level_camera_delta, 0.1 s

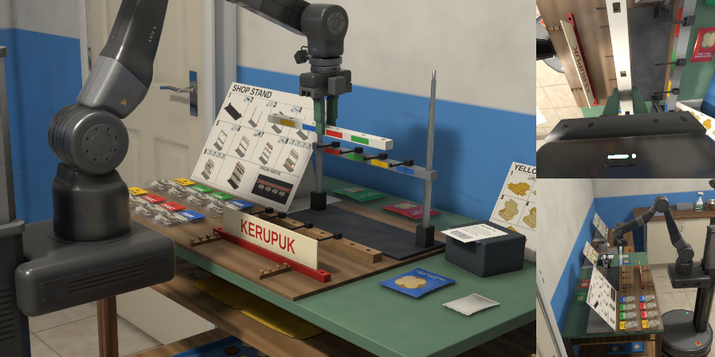R 126 351 1744, 3 100 2, 78 -3 63, 21. Base. Camera 617, 0 26 97, 100 -1 0

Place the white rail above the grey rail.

R520454514500500500479 B500500500
